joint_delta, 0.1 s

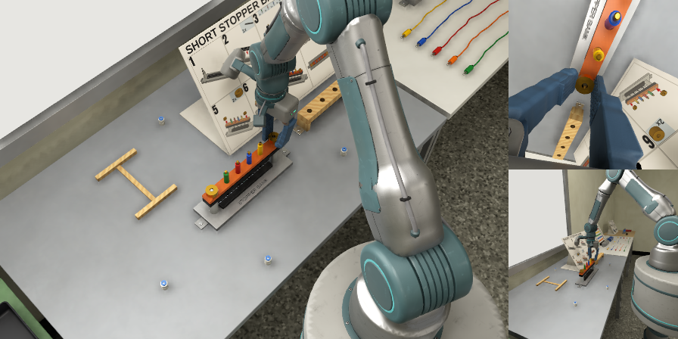R joints 17 42 109 1 29 60, 527 -150 101, 0 1 -100, 98 22 0, 25. Torso joints 276. Camera -98 416 1187, 43 -36 -82, -64 -77 0

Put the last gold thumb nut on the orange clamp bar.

R505500498498499794476
